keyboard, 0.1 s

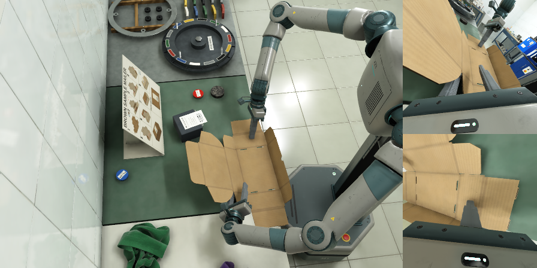R 239 1562 971, -8 90 -44, -13 43 90, 0. L 159 1532 679, 18 41 89, 78 -61 12, 56. Base. Camera 2399, 0 85 53, 100 0 0

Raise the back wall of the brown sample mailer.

L> x34
